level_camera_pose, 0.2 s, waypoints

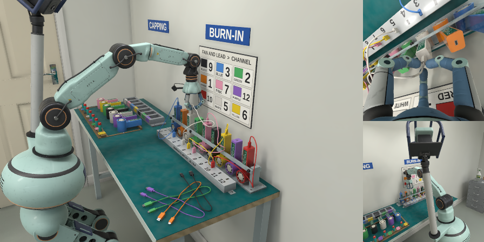R 52 497 1431, 2 100 -4, 51 3 86, 12, tips 0 -15 132, 12 7 132, -12 7 132. Base. Camera 683, 0 37 93, 100 1 0
R513624608502600496551503586012t500500500i500500500m500500500 B500500500

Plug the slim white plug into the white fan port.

R513623608502600495551503586027t500493501i506504501m493504501
